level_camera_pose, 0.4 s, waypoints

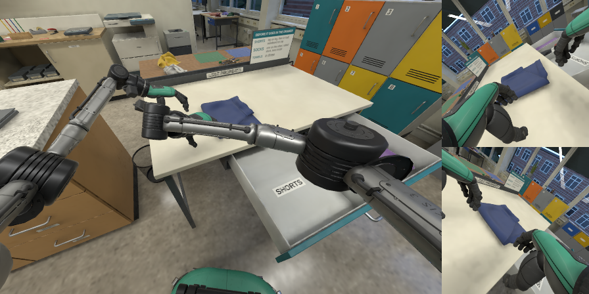R -71 346 376, 6 97 23, 62 -22 76, 62, tips 15 9 124, 21 85 125, 4 86 125, -13 86 122, -26 84 111. L -185 344 521, 25 97 3, -83 23 -51, 61, tips 15 -9 124, 21 -85 126, 4 -85 125, -12 -86 122, -28 -87 109. Base. Head 6 36. Camera 1231, -1 73 68, 100 2 0
R482586344506597523562478576062t500500500i500500500m500500500r500500500l500500500 L454586380525597503417523449061t500500500i500500500m500500500r500500500l500500500 B500500500 E500500

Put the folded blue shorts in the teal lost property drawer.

R482587344l499504498 B566551430 E499500
